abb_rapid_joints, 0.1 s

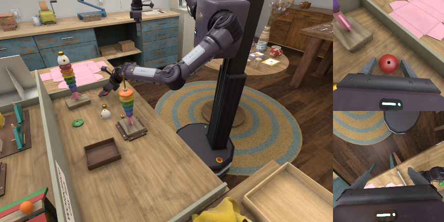R joints -35 138 50 109 -78 36 146, 460 -219 308, 1 -1 -100, -1 100 -1, 110. L joints 52 15 -67 63 -23 -38 -109, 703 3 16, 67 -24 -71, -34 -94 0, 71. Torso joints 721. Camera 434 1017 626, -10 -78 -61, -99 12 0
T_ROB_R: MoveAbsJ [-34.8,138.2,49.8,108.8,-78.4,36.0,146.3], vmax, fine, tool0;
T_ROB_R: g_MoveTo 110.0;
T_ROB_L: MoveAbsJ [51.9,14.7,-67.4,63.4,-23.0,-37.5,-109.1], vmax, fine, tool0;
T_ROB_L: g_MoveTo 71.4;
Set_torso [721.4];

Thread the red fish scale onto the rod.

T_ROB_L: MoveAbsJ [51.9,14.6,-67.4,63.3,-23.0,-37.5,-109.1], vmax, fine, tool0;
T_ROB_L: g_MoveTo 48.4;
